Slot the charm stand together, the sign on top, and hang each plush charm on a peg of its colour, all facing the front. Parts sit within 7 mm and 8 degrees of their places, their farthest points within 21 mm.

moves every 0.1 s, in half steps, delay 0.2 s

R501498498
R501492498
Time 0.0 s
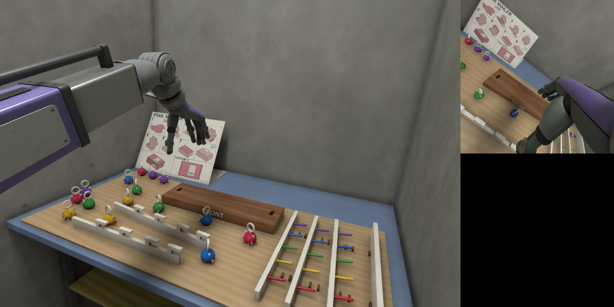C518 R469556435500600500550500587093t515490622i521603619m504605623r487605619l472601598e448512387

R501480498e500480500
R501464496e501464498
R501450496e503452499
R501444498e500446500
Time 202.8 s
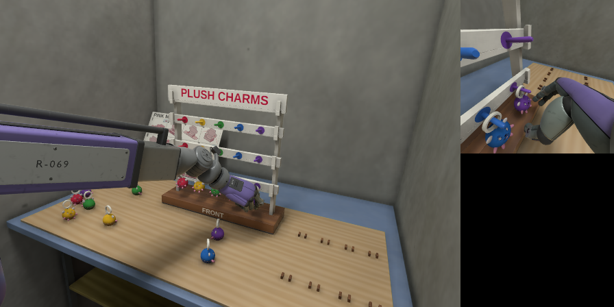C518 R514603443519583553595498469046t515517622i524578623m506578623r492532578l482532570e464558404

R391490519502492488500
R393490528501490490500
R397492534501490490500
R399496541503490492500
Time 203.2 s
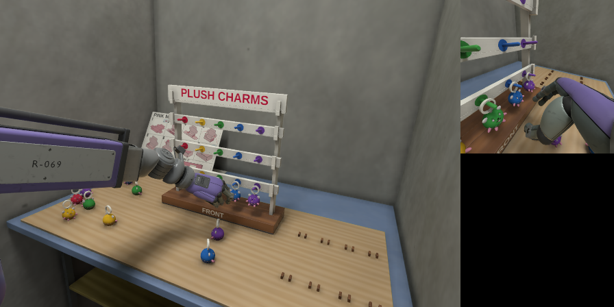C518 R488601447525580555596487475046t515517622i524578623m506578623r492532578l482532570e438559402

R400498548502490494500
R404500555501490496500
R409500559501490496500
R412502564501490498500
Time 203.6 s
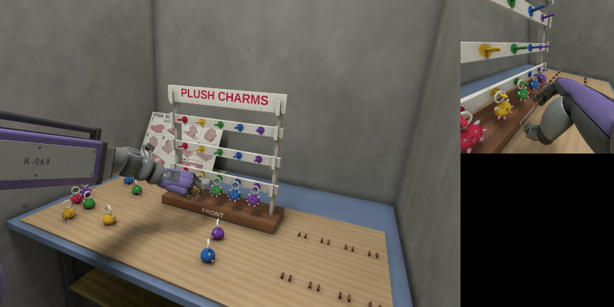C518 R470600455526578557596482480046t515517622i524578623m506578623r492532578l482532570e424560406

R417504568502490501500
R419506573501488503500
R425506575501488503500
R428506577501488504500
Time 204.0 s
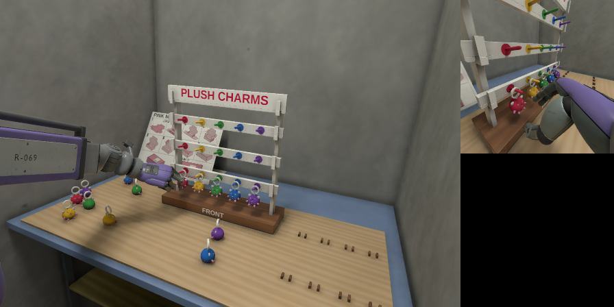C518 R451601470523577559597481486046t515517622i524578623m506578623r492532578l482532570e410561416

R430508579499486504500
R433508582499484504500
R436508586499482504500
R440510587500480506500
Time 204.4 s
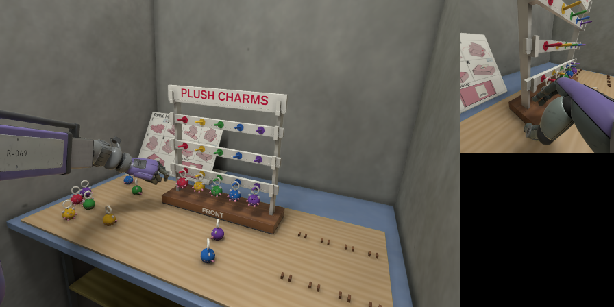C518 R435603487516578561598483495046t515517622i524578623m506578623r492532578l482532570e400563429

R442510588498476506500
R445512589498474506500
R450512593497472508500
R453512596495470507500
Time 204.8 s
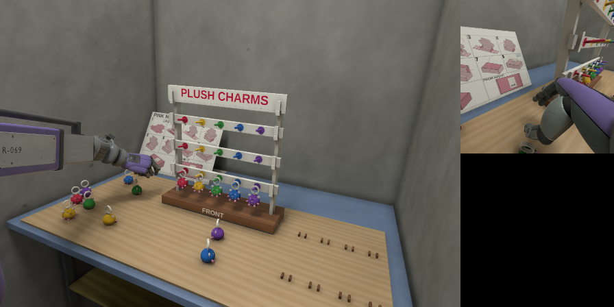C518 R421605506505579561598486510046t515517622i524578623m506578623r492532578l482532570e393564444

R459514598495466507500
R465514598495464507500
R471514594495464509500
R478518588495466507500
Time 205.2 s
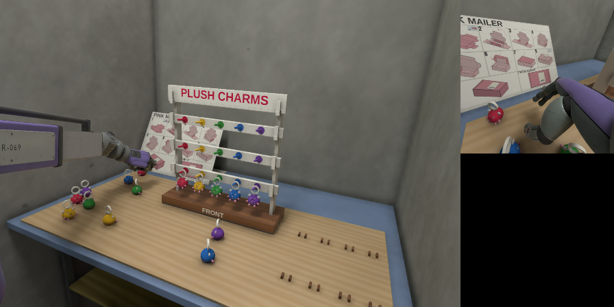C518 R410610530485581556593492536046t515517622i524578623m506578623r492532578l482532570e393566464

R484524575497472508500
R486528550498482506500
R490526528499492502500
R494516511
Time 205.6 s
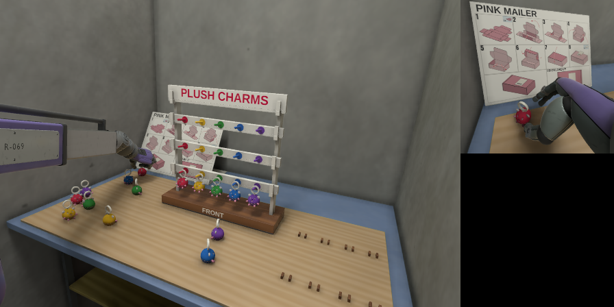C518 R405614545471582550585498552046t515517622i524578623m506578623r492532578l482532570e397569477

hold
hold
hold
hold
hold
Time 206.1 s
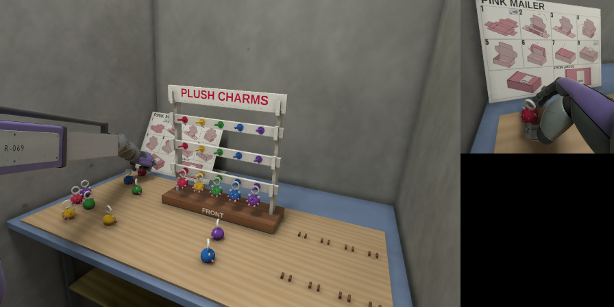C518 R404618547470582549584498554046t515517622i524578623m506578623r492532578l482532570e397572481

hold
hold
R503494497
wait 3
R499508504
R499520510t500502500i500493500m500498500
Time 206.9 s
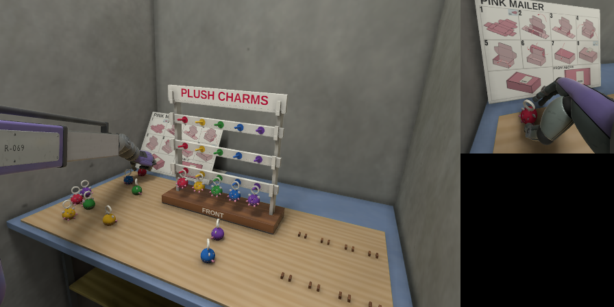C518 R404617547470582549584498554046t515517622i524578623m506578623r492532578l482532570e397572481

R497524514t500505500i500489500m500495500
R497522514t500509500m500492500
Rt500504500m500495500
R500502500t500504500m500495500
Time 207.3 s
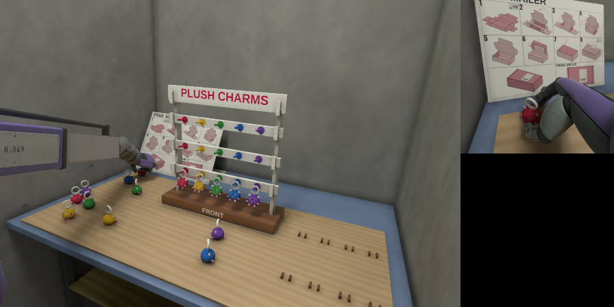C518 R404621549470582549584498554041t515519622i524572624m506577623r492532578l482532570e397575483

Rt500501499i499494499m500500499
Rt501506498i499492498m500498499r500499498l501500499
Rt501511497i499490498m500496498r500499496l501499496
Rt502513497m500495499l502499496
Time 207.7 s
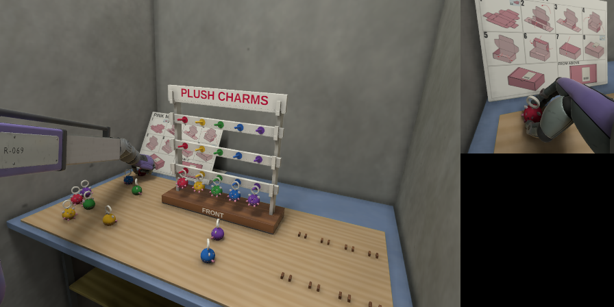C518 R404622551470582549584498554032t515522622i524568624m506570623r492532578l482532570e396577484

Rr500499496l502499496
Rr500499496l502500496
Ri498490498r500499496l501500496
Rr500499496l501499496
